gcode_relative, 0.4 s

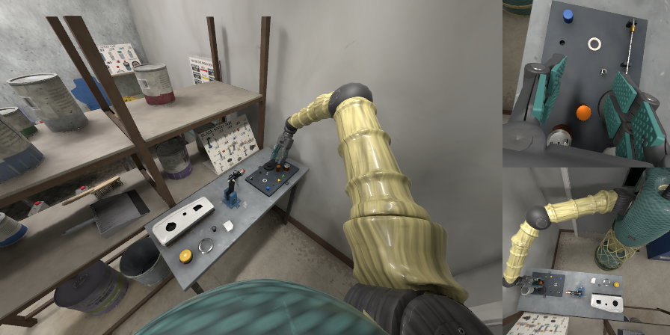R 855 -453 133, -22 43 -88, 93 37 -5, 55. Base. Head -19 42. Camera 129 -29 800, 70 -24 -67, -32 -95 0

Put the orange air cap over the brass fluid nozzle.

G91 G1 X12.1 Y-53.2 Z-19.8 A-13.3 B-13.2 C31.5 S54.7
